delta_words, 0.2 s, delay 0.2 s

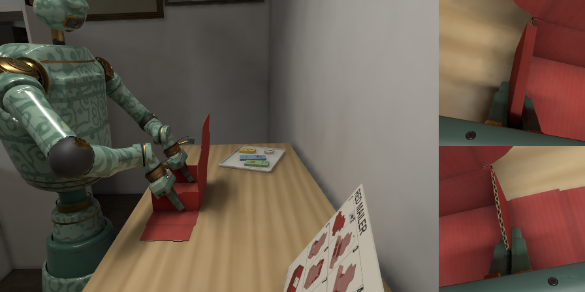R -146 466 881, 52 85 -4, -6 -1 -100, 2. L -133 464 1115, 48 88 -2, -7 1 -100, 10. Base. Camera 490, -1 29 96, 100 3 0

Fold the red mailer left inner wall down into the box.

R down 4 near 1 tipnear 1 close 2 L right 2 up 1 near 1 tipnear 1 ccw 1 tipright 1 close 2 B500500500
